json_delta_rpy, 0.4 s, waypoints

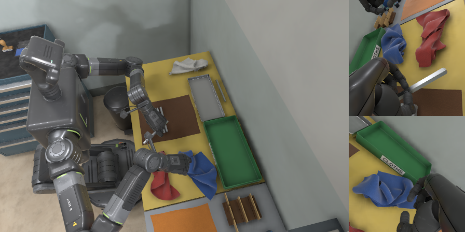R 441 -320 130, -1 0 -100, 100 0 -1, 9, tips 17 30 107, 18 64 108, 7 43 74, -10 40 66, -21 39 59. L 382 -105 63, 0 0 -100, -50 86 0, 2, tips 18 -34 106, 18 -57 108, 6 -45 63, -10 -43 56, -22 -42 51. Base. Camera 407 -621 1037, 7 51 -86, 97 -23 -6

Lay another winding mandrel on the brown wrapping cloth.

{"right": {"position": {"x": 0.0, "y": -0.1, "z": 0.0}, "rotation": {"roll": -0.1, "pitch": 0.0, "yaw": 0.0}, "thumb": {"thumb_x": -0.1, "thumb_y": -0.1, "thumb_z": 0.0}, "index": {"index_x": 0.0, "index_y": -0.1, "index_z": 0.0}, "middle": {"middle_x": 0.0, "middle_y": 0.1, "middle_z": -0.7}, "ring": {"ring_x": -0.1, "ring_y": -0.1, "ring_z": -0.4}, "little": {"little_x": 0.3, "little_y": 0.0, "little_z": 0.1}}, "left": {"position": {"x": 12.3, "y": 50.8, "z": 1.9}, "rotation": {"roll": -0.2, "pitch": 0.0, "yaw": 28.8}, "grip": 0.00, "thumb": {"thumb_x": 0.6, "thumb_y": -5.9, "thumb_z": -2.9}, "index": {"index_x": 1.1, "index_y": 5.3, "index_z": -3.2}, "middle": {"middle_x": 0.0, "middle_y": 0.0, "middle_z": -0.1}, "ring": {"ring_x": -0.1, "ring_y": -0.1, "ring_z": -0.1}, "little": {"little_x": 0.2, "little_y": 0.0, "little_z": -0.1}}, "base": {"forward": 0.0, "left": 0.1, "turn_left": 0.0}}
